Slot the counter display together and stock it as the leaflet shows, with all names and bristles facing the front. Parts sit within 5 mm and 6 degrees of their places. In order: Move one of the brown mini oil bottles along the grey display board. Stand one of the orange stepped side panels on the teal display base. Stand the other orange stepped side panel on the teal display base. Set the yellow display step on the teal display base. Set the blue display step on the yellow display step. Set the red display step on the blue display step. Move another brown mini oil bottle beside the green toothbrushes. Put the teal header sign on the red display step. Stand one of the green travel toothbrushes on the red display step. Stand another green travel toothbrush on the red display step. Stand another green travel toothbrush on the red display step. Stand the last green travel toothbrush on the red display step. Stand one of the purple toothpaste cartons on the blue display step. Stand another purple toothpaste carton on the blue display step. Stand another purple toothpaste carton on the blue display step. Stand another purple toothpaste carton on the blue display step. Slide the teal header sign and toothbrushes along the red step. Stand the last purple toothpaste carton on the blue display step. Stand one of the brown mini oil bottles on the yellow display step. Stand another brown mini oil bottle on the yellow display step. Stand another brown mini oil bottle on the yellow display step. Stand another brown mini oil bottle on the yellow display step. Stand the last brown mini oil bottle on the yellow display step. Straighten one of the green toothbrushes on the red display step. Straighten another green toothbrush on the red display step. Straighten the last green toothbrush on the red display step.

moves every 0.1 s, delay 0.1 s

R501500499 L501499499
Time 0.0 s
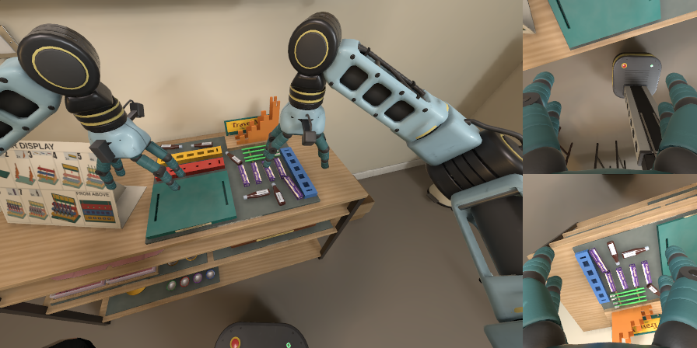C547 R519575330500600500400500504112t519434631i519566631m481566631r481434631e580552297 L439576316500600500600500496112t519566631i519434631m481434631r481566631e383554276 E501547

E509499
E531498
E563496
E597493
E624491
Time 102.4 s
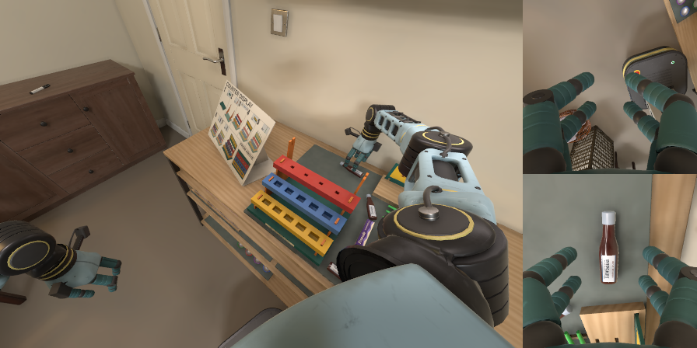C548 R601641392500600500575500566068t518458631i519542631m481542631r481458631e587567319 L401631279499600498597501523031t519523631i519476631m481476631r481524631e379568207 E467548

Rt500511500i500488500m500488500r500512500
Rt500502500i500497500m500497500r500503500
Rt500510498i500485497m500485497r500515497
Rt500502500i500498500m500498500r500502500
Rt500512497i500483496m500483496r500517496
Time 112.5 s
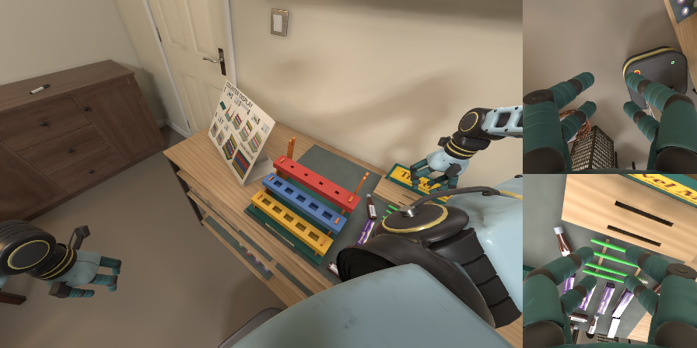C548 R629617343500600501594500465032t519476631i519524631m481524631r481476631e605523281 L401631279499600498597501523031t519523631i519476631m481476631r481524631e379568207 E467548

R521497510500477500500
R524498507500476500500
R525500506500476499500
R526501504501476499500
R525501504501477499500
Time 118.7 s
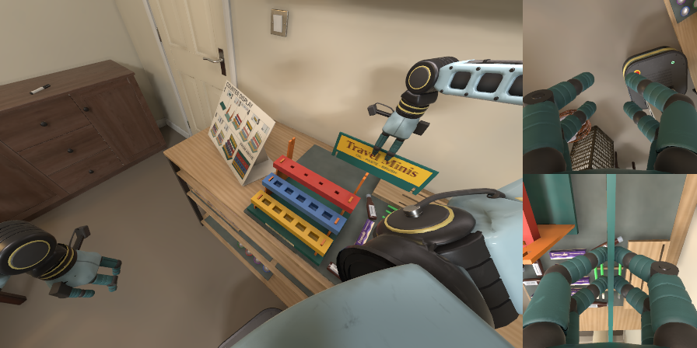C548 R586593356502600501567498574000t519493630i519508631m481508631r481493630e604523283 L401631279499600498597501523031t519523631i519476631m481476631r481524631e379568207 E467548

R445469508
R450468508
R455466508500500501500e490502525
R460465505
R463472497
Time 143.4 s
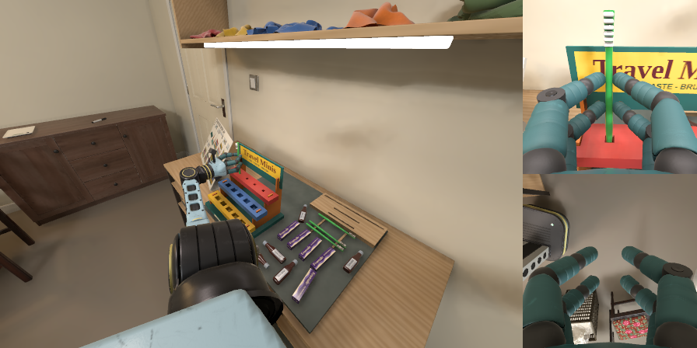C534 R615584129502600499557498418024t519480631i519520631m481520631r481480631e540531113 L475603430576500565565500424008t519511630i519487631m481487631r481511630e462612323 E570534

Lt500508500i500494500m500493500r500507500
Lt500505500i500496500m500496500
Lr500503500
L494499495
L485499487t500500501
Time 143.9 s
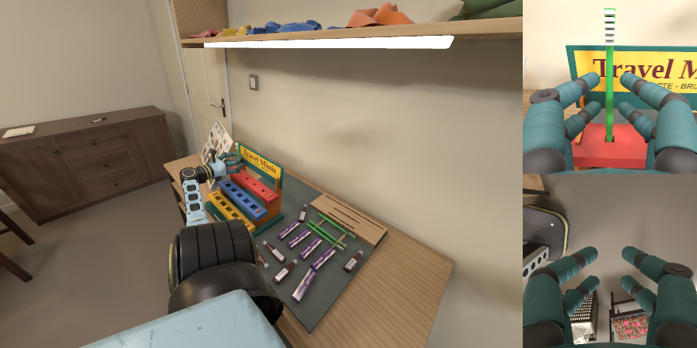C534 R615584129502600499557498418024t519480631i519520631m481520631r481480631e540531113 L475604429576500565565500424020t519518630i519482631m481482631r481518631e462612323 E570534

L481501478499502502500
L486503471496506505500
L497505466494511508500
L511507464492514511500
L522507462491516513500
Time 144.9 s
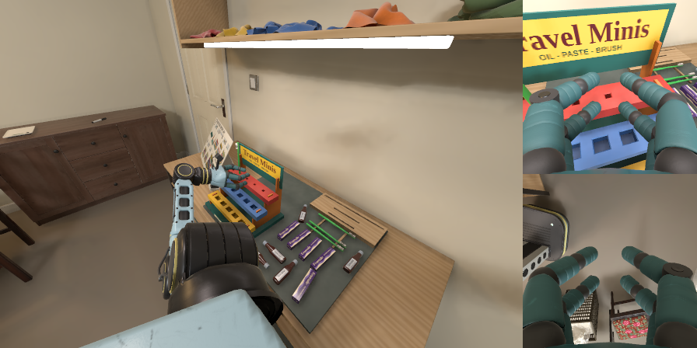C534 R615584129502600499557498418024t519480631i519520631m481520631r481480631e540531113 L484608401587532537539501408020t519518631i519482631m481482631r481518631e453615311 E570534

L544501462494518515500
L546501465495518516500
L546502468496518516500
L547503470497517516500
L546505473498517516500
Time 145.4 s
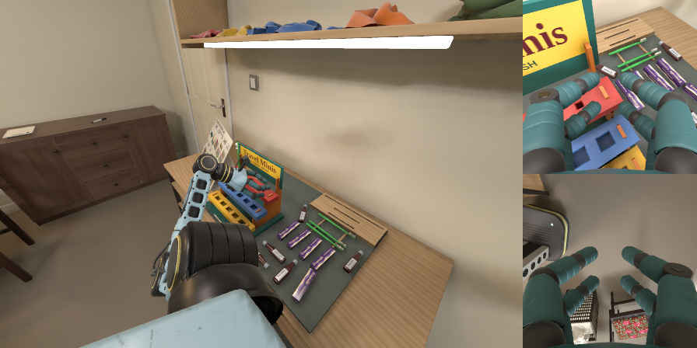C534 R615584129502600499557498418024t519480631i519520631m481520631r481480631e540531113 L505609384582556510512501401020t519518631i519482631m481482631r481518631e449613311 E570534

L547506476499517516500
L546508480499517516500
L546510483500517516500
L546513486501517516500
L545515489502517516500
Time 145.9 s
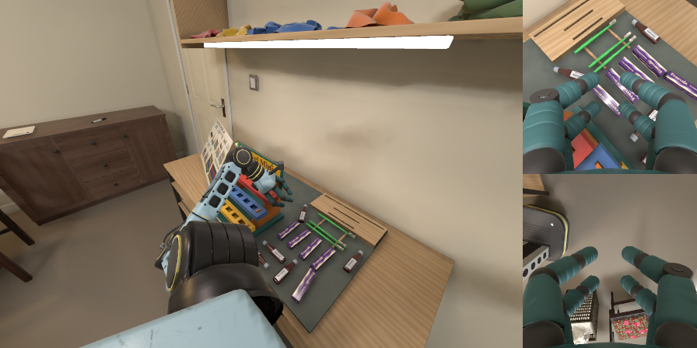C534 R615584129502600499557498418024t519480631i519520631m481520631r481480631e540531113 L525614374566575492487500401020t519518631i519482631m481482631r481518631e450606323 E570534

L543517492503517515500
L541519494504517515500
L540522496505517515500
L539524497506517515500
L537526499507516515500
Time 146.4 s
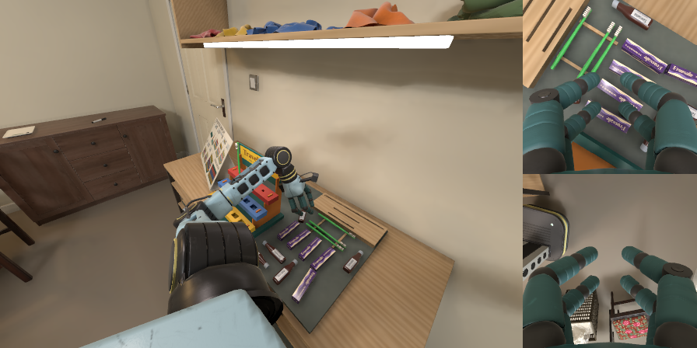C534 R615584129502600499557498418024t519480631i519520631m481520631r481480631e540531113 L541622371546587482464500407020t519518631i519482631m481482631r481518631e457598335 E570534

L535527501507516514500
L531527503508516513500
L529527504509516513500
L527527503510516512500
L526527502511516512500
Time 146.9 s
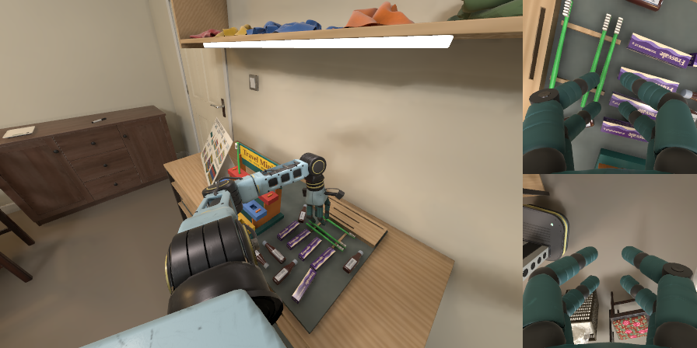C534 R615584129502600499557498418024t519480631i519520631m481520631r481480631e539531113 L555634372521596484443499418020t519518631i519482631m481482631r481518631e473588347 E570534

L524525500511516512500
L521522498512515511500
L517518497511514509500
L512513497509511507500
L507508498506508504500
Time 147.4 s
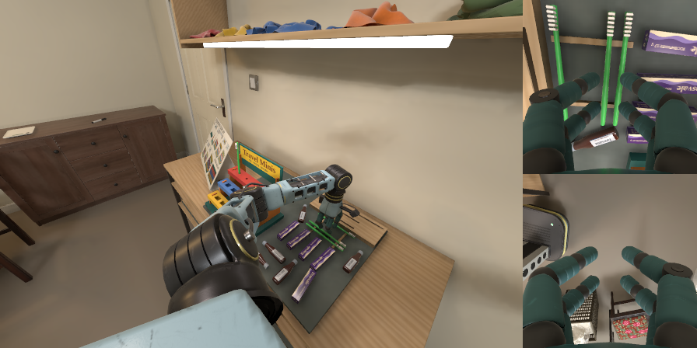C534 R615584129502600499557498418024t519480631i519520631m481520631r481480631e539531113 L564645371502600496426499433020t519518631i519482631m481482631r481518631e491591345 E570534

L503503499504504502500
hold
hold
hold
L502508501t500497499i500503499m500502500r500498500
L504516502500501499500t500494498i500508497m500507498r500493498
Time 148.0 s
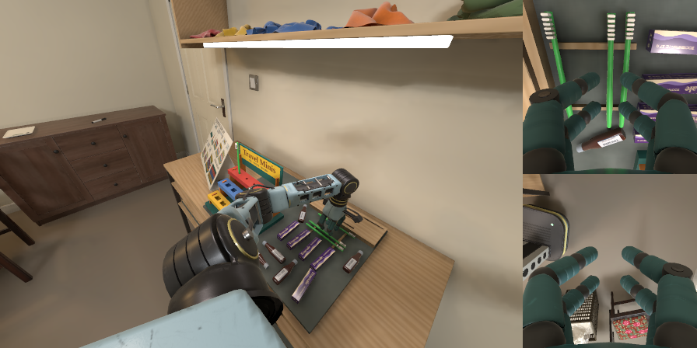C534 R615584129502600499557498418024t519480631i519520631m481520631r481480631e539531113 L566646371499600500423500437020t519518631i519482631m481482631r481518631e494592345 E570534

L504519502t500497499i500503499m500502500r500498500
L501515502t500501501i500499501m500500501r500500501
L499510500t500503501
L499507500500500500500
L500504501m500499500
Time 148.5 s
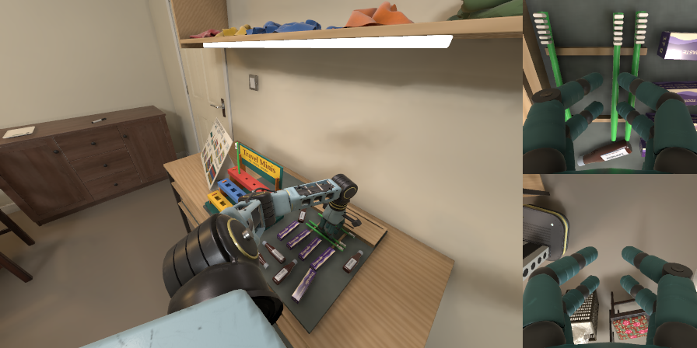C534 R615584129502600499557498418024t519480631i519520631m481520631r481480631e539531113 L567652372500600500422500437015t519516631i519484631m481484631r481516631e496594343 E570534

L501502502
L502500503
L503499503
L503499503
hold
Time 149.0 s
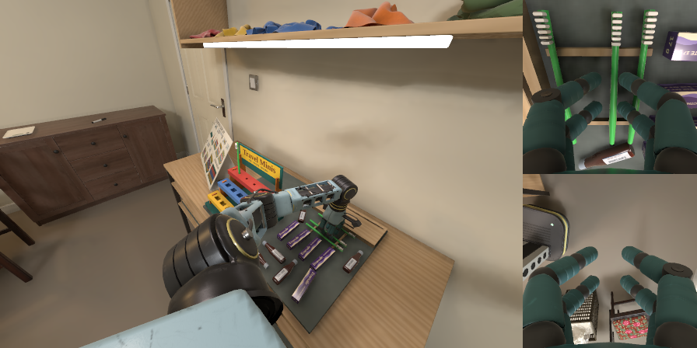C534 R615584129502600499557498418024t519480631i519520631m481520631r481480631e539531113 L568654373500600500422500437017t519517631i519484631m481483631r481517631e498594343 E570534

hold
hold
L497500498
L496500497
hold
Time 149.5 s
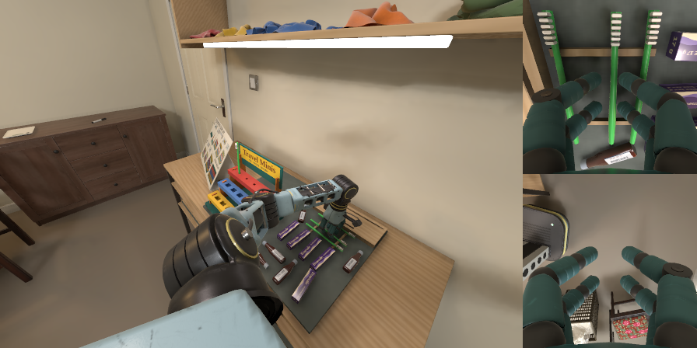C534 R615584129502600499557498418024t519480631i519520631m481520631r481480631e539531113 L568654373500600500422500437017t519517631i519484631m481483631r481516631e498594342 E570534

hold
L498499499
hold
hold
L499500501
L499500502500501500500
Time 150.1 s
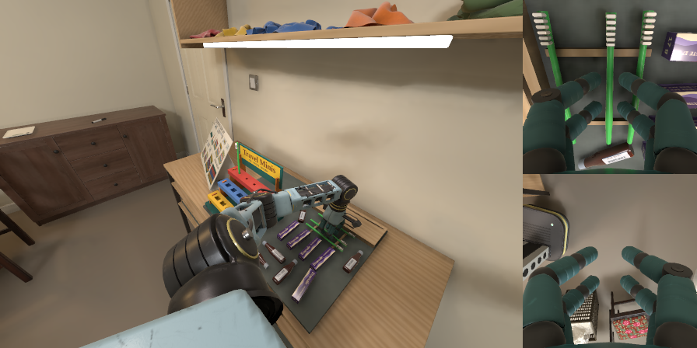C534 R615584129502600499557498418024t519480631i519520631m481520631r481480631e539531113 L568653372500600500422500437017t519517631i519484631m481483631r481516631e497594343 E570534

L500503502
L499506501
L499506500
hold
hold
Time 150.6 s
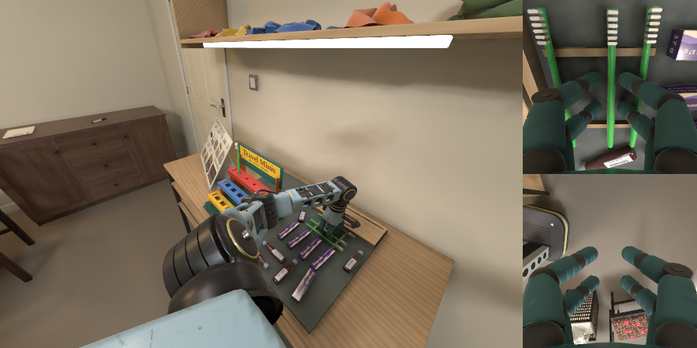C534 R615584129502600499557498418024t519480631i519520631m481520631r481480631e539531113 L568655373500600500422500438017t519517631i519483631m481483631r481516631e498594342 E570534

hold
Lt500495500i500505500m500505500r500494500
hold
Lt500495500i500505500m500505500
Lt500495500i500506500m500505500r500494500
Lt500495500i500505500m500505500r500494500
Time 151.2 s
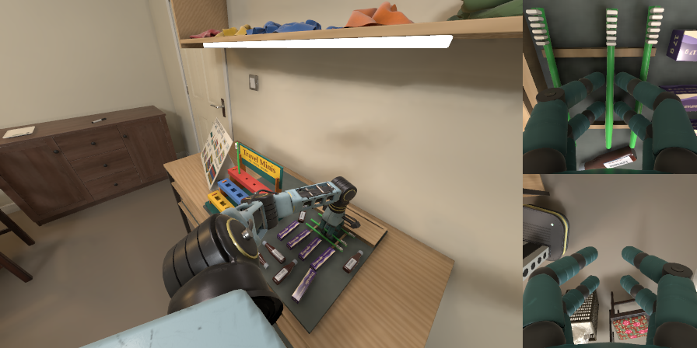C534 R615584129502600499557498418024t519480631i519520631m481520631r481480631e539531113 L568655373500600500422500438008t519512631i519488631m481487631r481512631e498595342 E570534

Lt500499499i500502499m500502499r500498499
Lt500490495i500516492m500516492r500484492
Lt500481489i500529481m500529482r500471481
L499498500t500476485i500536474m500536474r500464473
L499490499m500535475r500465474
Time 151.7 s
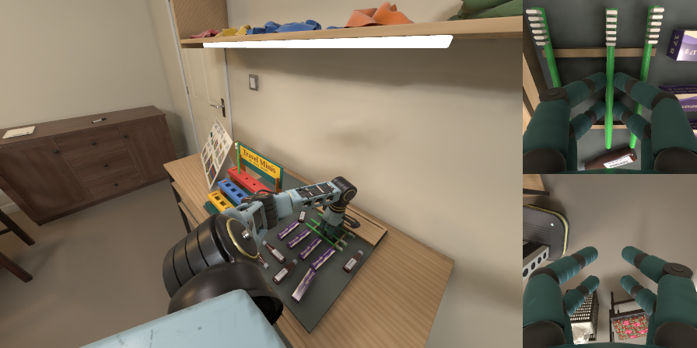C534 R615584129502600499557498418024t519480631i519520631m481520631r481480631e539531113 L568655373500600500422500438003t519509630i519490631m481490631r481509631e498595342 E570534

L498480500499499499500t500477487r500466475
L492473500496495497500t500478487
L484471500493491494500
L474471497491487491500
L466470494490485489500
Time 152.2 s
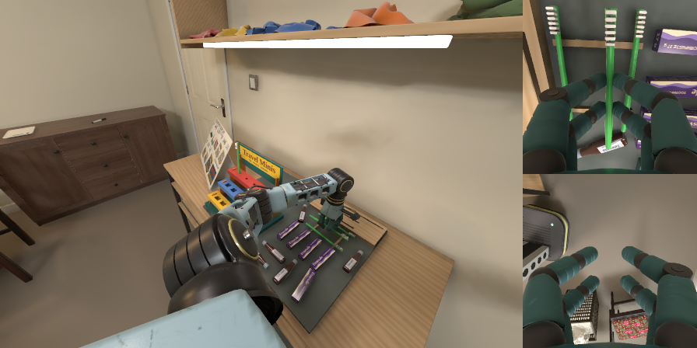C534 R615584129502600499557498418024t519480631i519520631m481520631r481480631e539531113 L565646373504600496426500433002t519509630i519490631m481490630r481508631e493593344 E570534

L458468491489484488500
L454466488488484488500e432476503
L453465488489485488500e435487492
L452464490490485488500e443508478
L448464496491484487500e451524467
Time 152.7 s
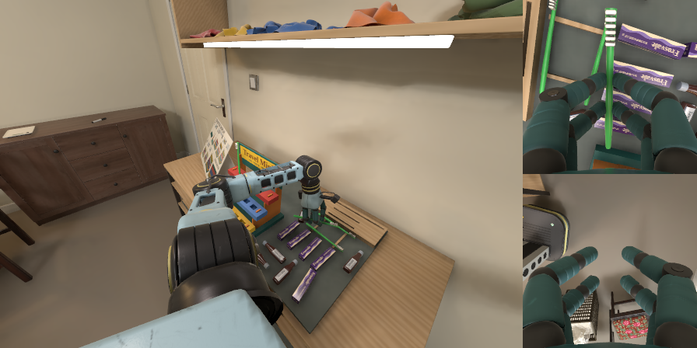C534 R615584129502600499557498418024t519480631i519520631m481520631r481480631e539531113 L548632368525595484444501417002t519509630i519490631m481490630r481508631e467585347 E570534

L444463502492483487500
L443464508492483487500
L443464512493483486500
L446466517494484486500
L448467522495484486500
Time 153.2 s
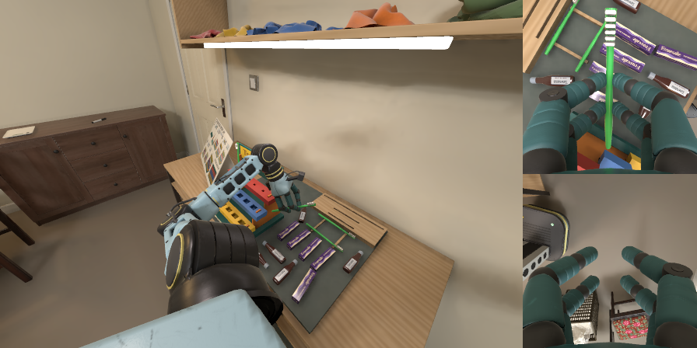C534 R615584129502600499557498418024t519480631i519520631m481520631r481480631e540531113 L526616371549585483466501406002t519509630i519490631m481490630r481508631e449597331 E570534

L452469526495484485500e488505485
L454470530496483485500e490501490
L458472533497483485500
L461474535499483484500
L465478537500483484500
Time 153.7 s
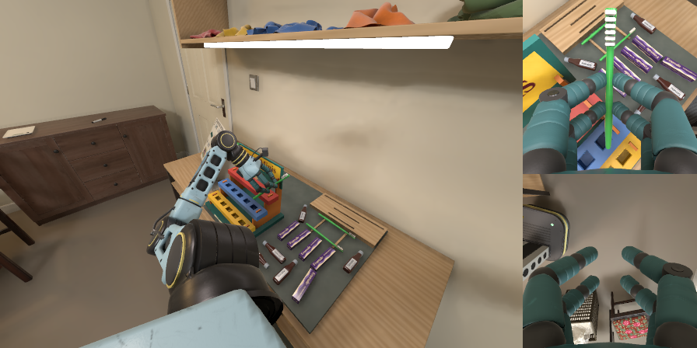C534 R615584129502600499557498418024t519480631i519520631m481520631r481480631e540531113 L507603383570571493490500401002t519509630i519490631m481490630r481508631e445600325 E570534

L468481537500483484500
L471484537501483484500
L474487536502483484500
L478490535503483484500
L481493533504483484500
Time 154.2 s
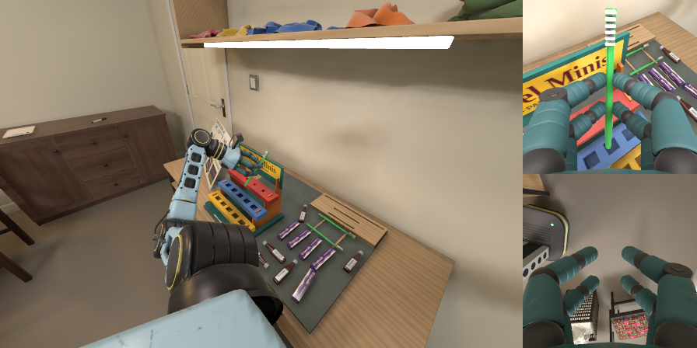C534 R615584129502600499557498418024t519480631i519520631m481520631r481480631e540531113 L494594401586550514516500401002t519509630i519490631m481490630r481508631e447602325 E570534

L484497529504482484500
L486500526505482484500t500479488m500535475r500466475
L488502522506482485500
L489504519507482485500
L490506516507482486500
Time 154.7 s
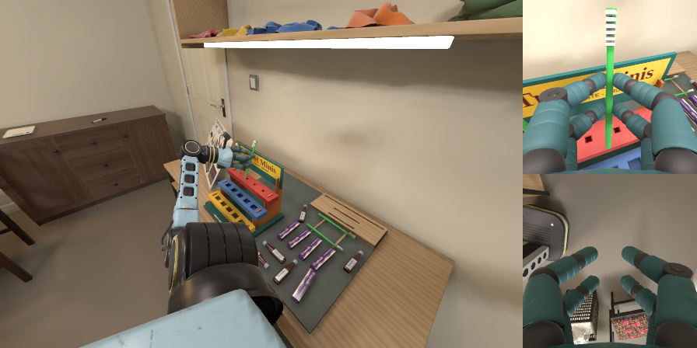C534 R615584129502600499557498418024t519480631i519520631m481520631r481480631e540531113 L489593412588530537538500408002t519509630i519490631m481490630r481508631e451606323 E570534

L491507513508483486500
L491507510509484487500
L492507507509485487500
L492506505507487490500
L494505503505490492500
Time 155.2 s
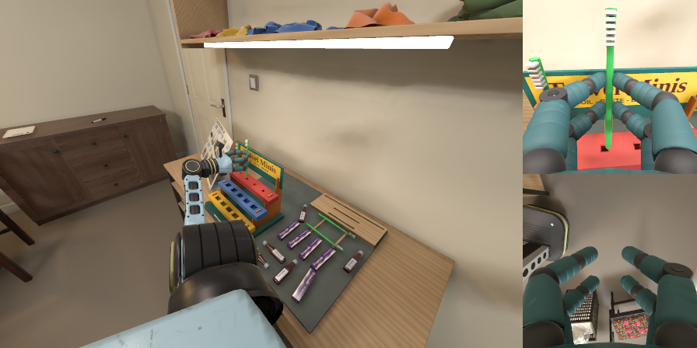C534 R615584129502600499557498418024t519480631i519520631m481520631r481480631e540531113 L485595418580507559559501419002t519509630i519490631m481490630r481508631e460615316 E570534

L496503501503494495500
L498501500502497498500
L498500500
hold
L499500500
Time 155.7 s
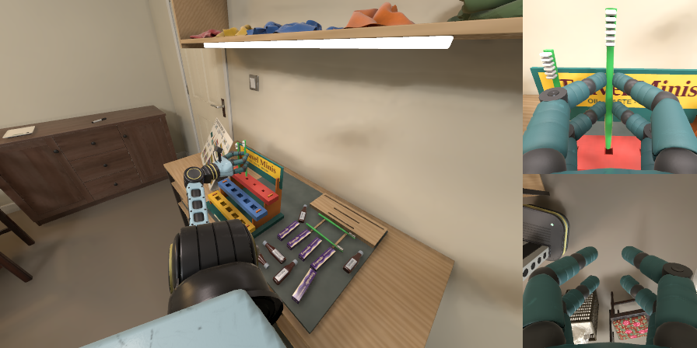C534 R615584129502600499557498418024t519480631i519520631m481520631r481480631e540531113 L484596419576500565565500424002t519509630i519490631m481490630r481508631e464619313 E570534

hold
L500503501499500499500
L500506501
L500509501499500499500
L500509500
L500510500
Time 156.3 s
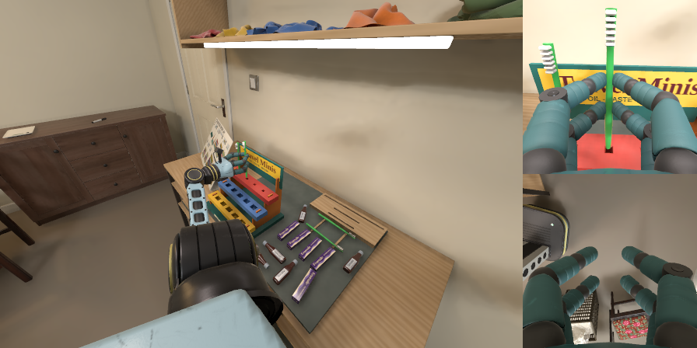C534 R615584129502600499557498418024t519480631i519520631m481520631r481480631e540531113 L484598419576500565565499424002t519509630i519490631m481490630r481508631e464619313 E570534

L499510500
L499512500
L499513500
hold
hold
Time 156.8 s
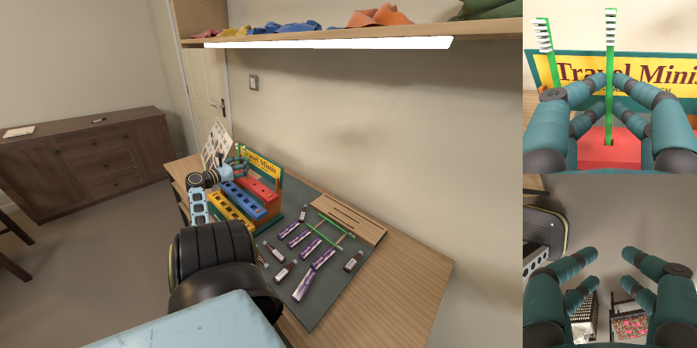C534 R615584129502600499557498418024t519480631i519520631m481520631r481480631e540531113 L484603419576500565565499424002t519509630i519490631m481490630r481508631e465619313 E570534

L499501499
hold
hold
Lt500483492i500530481m500530481r500471482
Lt500493497i500512494m500512494r500488494
Lt500501500i500499500m500499500r500501500
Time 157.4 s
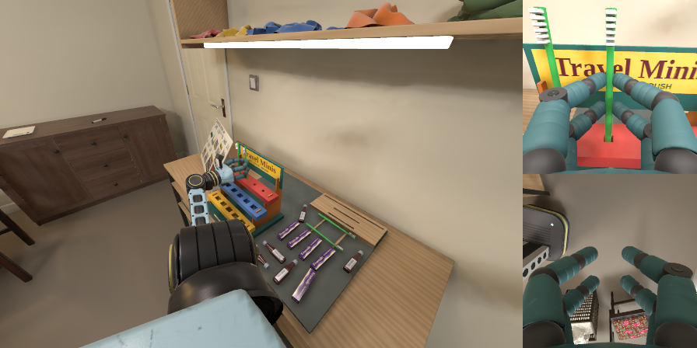C534 R615584129502600499557498418024t519480631i519520631m481520631r481480631e540531113 L484604419576500565565499424003t519509630i519490631m481490631r481509631e465620312 E570534

Lt500503500i500497500m500497500r500503500
Lt500505500i500496500m500495500r500505500
Lt500507500i500494500m500494500r500508500
Li500494500
Lt500503501i500496500m500497500
